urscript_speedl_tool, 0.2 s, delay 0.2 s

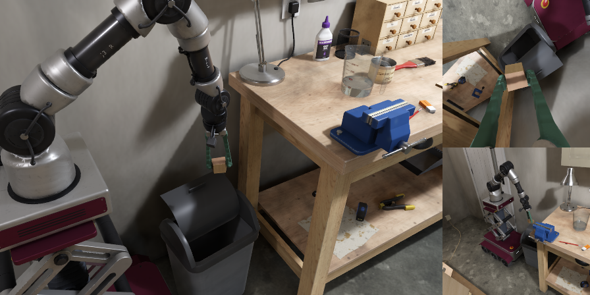R -8 802 1006, 6 99 14, -99 7 -7, 45. Camera 1558, 0 59 80, 100 0 0

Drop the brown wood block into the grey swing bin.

speedl(in_tool([0.020, 0.019, 0.236, -0.14, 0.10, -0.62]), a=5)
rq_move(161)
